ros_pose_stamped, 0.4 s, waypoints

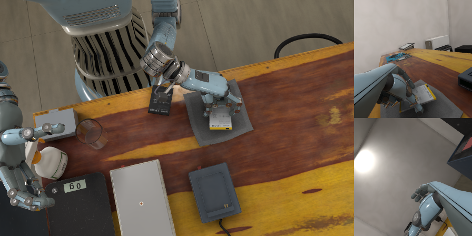R 540 -99 364, 35 93 12, 94 -35 -4, 108, tips 16 23 126, 25 155 127, 7 155 127, -11 156 122, -28 156 103. L 436 286 41, 44 -4 -89, -24 -97 -7, 27, tips 17 -53 128, 16 -125 127, 7 -68 75, -10 -64 58, -22 -62 51. Camera 668 110 979, -25 6 -97, 23 97 0
right_pose: {position: {x: 0.5399, y: -0.0988, z: 0.3639}, orientation: {x: -0.554, y: -0.367, z: -0.606, w: 0.437}}
right_gripper: {position: 0.1080}
right_thumb: {thumb_x: 0.0161, thumb_y: 0.0228, thumb_z: 0.1263}
right_index: {index_x: 0.0249, index_y: 0.1553, index_z: 0.1273}
right_middle: {middle_x: 0.0065, middle_y: 0.1551, middle_z: 0.1273}
right_ring: {ring_x: -0.0114, ring_y: 0.1558, ring_z: 0.1225}
right_little: {little_x: -0.0280, little_y: 0.1559, little_z: 0.1030}
left_pose: {position: {x: 0.4364, y: 0.2856, z: 0.0409}, orientation: {x: -0.965, y: 0.124, z: -0.229, w: 0.007}}
left_gripper: {position: 0.0272}
left_thumb: {thumb_x: 0.0171, thumb_y: -0.0527, thumb_z: 0.1279}
left_index: {index_x: 0.0162, index_y: -0.1245, index_z: 0.1274}
left_middle: {middle_x: 0.0067, middle_y: -0.0682, middle_z: 0.0753}
left_ring: {ring_x: -0.0098, ring_y: -0.0638, ring_z: 0.0581}
left_little: {little_x: -0.0221, little_y: -0.0622, little_z: 0.0508}

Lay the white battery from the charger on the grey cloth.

right_pose: {position: {x: 0.5403, y: -0.0990, z: 0.3636}, orientation: {x: -0.555, y: -0.366, z: -0.606, w: 0.437}}
left_pose: {position: {x: 0.4263, y: 0.2877, z: 0.0212}, orientation: {x: -0.964, y: 0.136, z: -0.229, w: 0.004}}
left_gripper: {position: 0.0122}
left_thumb: {thumb_x: 0.0161, thumb_y: -0.0566, thumb_z: 0.1279}
left_index: {index_x: 0.0170, index_y: -0.1194, index_z: 0.1273}
left_middle: {middle_x: 0.0074, middle_y: -0.0674, middle_z: 0.0720}
left_ring: {ring_x: -0.0101, ring_y: -0.0642, ring_z: 0.0582}
left_little: {little_x: -0.0213, little_y: -0.0619, little_z: 0.0509}
